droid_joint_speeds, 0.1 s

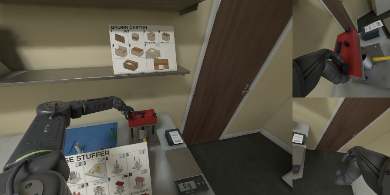R joints 128 68 -109 118 82 -74 51, 492 -269 509, 0 0 -100, 100 0 0, 17, tips 14 19 90, 14 60 91, 5 37 63, -9 34 55, -18 33 50. L joints 83 69 -102 77 98 -36 -11, 569 444 255, -3 1 -100, -97 25 3, 37, tips 15 -15 105, 20 -64 105, 6 -64 105, -8 -33 52, -18 -33 47. Torso joints 893. Base. Head 30 31. Camera 131 46 786, 74 43 -52, 50 -87 0

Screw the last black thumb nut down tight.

[0.00, 0.00, 0.00, 0.01, 0.00, -0.01, 0.00, 0.80, 0.000, 0.000, 0.000, 0.000, 0.000, 0.000, 0.000, 0.000, 0.000, 0.000, 0.000, 0.000, 0.000, 0.000, 0.000, -0.01, -0.09, 0.03, 0.43, -1.81, -0.84, 3.03, 0.48, 0.000, 0.000, 0.000, 0.002, 0.009, 0.000, 0.000, 0.000, 0.000, 0.000, 0.000, 0.000, -0.002, 0.000, 0.009, 0.000, 0.000, 0.000, 0.00, 0.00, 0.00]
